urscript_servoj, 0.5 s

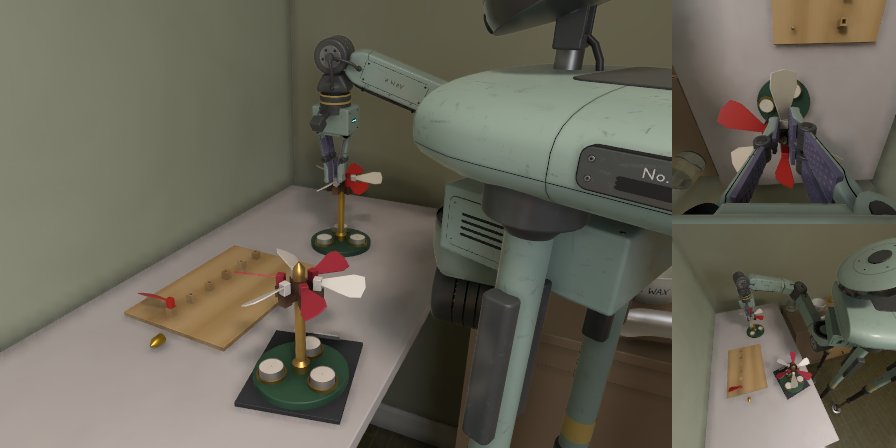R joints 66 111 -67 93 -70 110 -76, 686 -136 1039, 3 -5 -100, 94 35 1, 10. Torso joints 590. Base. Camera -108 551 1362, 70 -60 -39, -65 -76 1
servoj([1.1560, 1.9286, -1.1722, 1.6288, -1.2235, 1.9267, -1.3286])
rq_move(233)
set_torso([0.590])
set_base([0.000, 0.000, 0.0000])

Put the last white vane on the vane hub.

servoj([1.1604, 1.9138, -1.1850, 1.6460, -1.2382, 1.9073, -1.3233])
rq_move(243)
